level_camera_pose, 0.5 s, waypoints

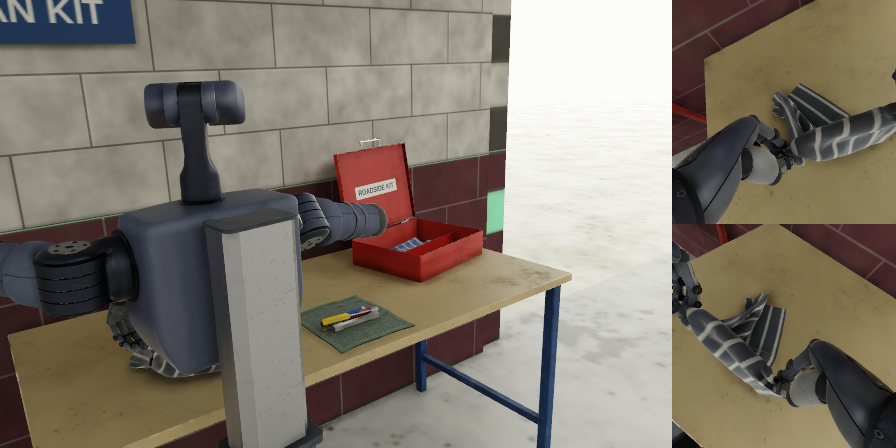R -300 566 1275, 4 89 -44, -69 35 64, 0, tips 16 41 125, 22 49 125, 8 48 126, -13 47 121, -28 49 109. L -464 567 1153, 37 93 -9, 59 -31 -75, 0, tips 17 -45 122, 21 -59 126, 4 -56 124, -12 -52 122, -28 -54 109. Base. Camera 697, -1 25 97, 100 4 0
R425642569504589456431535564000t500500500i500500500m500500500r500500500l500500500 L384642538537593491559469425000t500500500i500500500m500500500r500500500l500500500 B500500500

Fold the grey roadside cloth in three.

R424650567506589455432537563000t503533484i497482491m497490494 L386652534526596494558480421000t502478489i499518493m500507497
